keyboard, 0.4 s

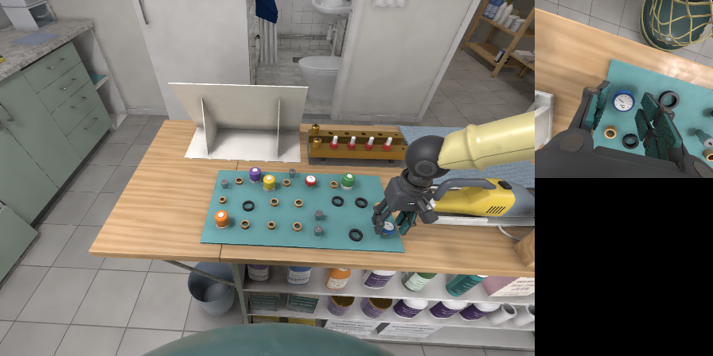R 322 573 390, -1 100 0, -100 -1 5, 52. Base. Camera 623, 0 72 70, 100 0 0

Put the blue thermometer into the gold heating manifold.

> f5 x42
